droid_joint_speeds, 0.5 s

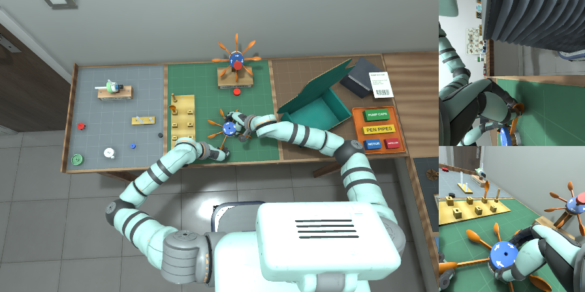R joints 64 26 -61 95 59 -67 82, 497 86 30, -15 36 -92, 92 38 0, 50, tips 12 7 105, 18 69 105, 3 68 106. L joints 28 55 -33 121 98 -64 -66, 409 126 18, 52 -26 -82, 46 89 2, 0, tips 13 -33 104, 17 -43 106, 4 -43 105. Torso joints 225. Base. Camera 161 147 967, 27 -1 -96, -5 -100 0

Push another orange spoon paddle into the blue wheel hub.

[0.00, 0.00, 0.00, 0.00, 0.00, 0.00, 0.00, 0.58, 0.005, 0.032, -0.010, -0.002, -0.020, -0.004, 0.000, -0.010, -0.001, 0.03, -0.02, -0.01, -0.04, 0.01, -0.01, 0.00, 1.00, 0.006, -0.028, -0.016, -0.003, 0.021, -0.013, 0.000, 0.010, -0.005, 0.000, 0.000, 0.000, 0.000]
